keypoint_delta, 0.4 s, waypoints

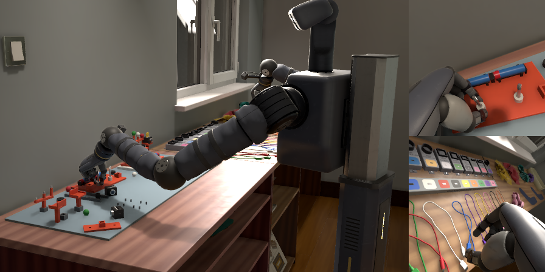R 243 340 2162, 8 100 4, -27 -1 96, 13, tips 15 27 124, 15 66 126, 7 44 74, -10 40 66, -22 39 60. L -365 521 1649, 11 95 31, 96 -2 -29, 2, tips 16 -34 124, 17 -57 125, 7 -45 63, -10 -43 56, -22 -42 50. Base. Camera 551, 0 21 98, 100 -2 0

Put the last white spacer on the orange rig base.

R500500500498500505501500496t500500500i500500500m500500500r500500500l500500500 L500500500505500499495500502t500504500i499496500m500500500r500500500l500500500 B500500500
